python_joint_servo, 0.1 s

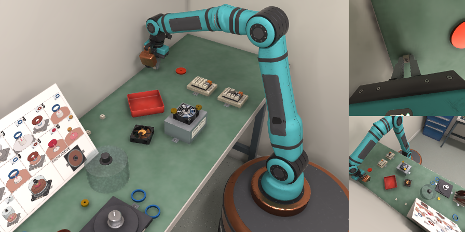R joints -1 14 97 1 62 -103, 804 20 818, 10 2 -99, -97 -24 -11, 16. Base. Camera -305 1113 1817, 51 -57 -65, -75 -67 -1
arm.servo_j([-0.021, 0.249, 1.700, 0.024, 1.085, -1.803])
arm.gripper.move(0.016)
base.move(0.000, 0.000, 0.000)

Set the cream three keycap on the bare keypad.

arm.servo_j([-0.020, 0.250, 1.701, 0.024, 1.084, -1.803])
arm.gripper.move(0.011)
